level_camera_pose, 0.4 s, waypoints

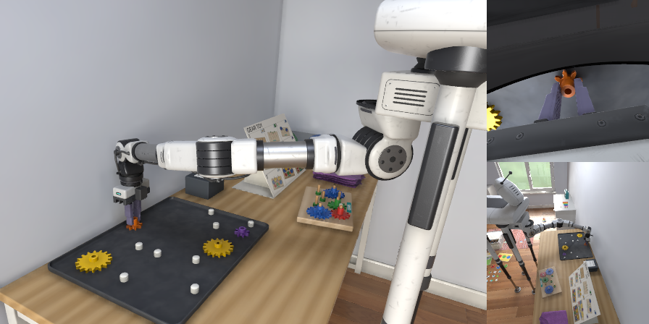R -317 520 940, 0 100 -1, 39 1 92, 22. Base. Camera 553, 2 32 95, 100 -5 0
R421630485500600499539501592022 B500500500

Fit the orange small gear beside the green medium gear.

R421627485500600499539501592000
